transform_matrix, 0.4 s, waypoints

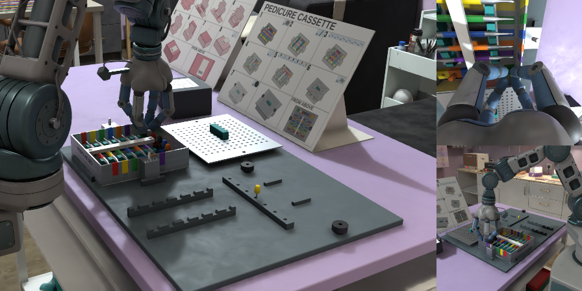R 492 148 63, 2 14 -99, 71 70 11, 14, tips 0 -16 157, 16 0 157, 0 16 156, -15 0 156. Base. Camera -19 -1006 544, 48 79 -39, 86 -51 2
matrix: -0.709 0.705 0.015 0.492 0.700 0.701 0.136 0.148 0.085 0.107 -0.991 0.063; gripper: 0.014; thumb: 0.000 -0.016 0.157; index: 0.016 0.000 0.157; middle: 0.000 0.016 0.156; ring: -0.015 0.000 0.156
base: 0.000 0.000 0.000

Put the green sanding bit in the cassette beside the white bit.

matrix: -0.709 0.705 0.016 0.493 0.699 0.701 0.138 0.147 0.086 0.109 -0.990 0.073; gripper: 0.019; index: 0.019 0.000 0.158; middle: 0.000 0.021 0.158; ring: -0.021 0.000 0.159
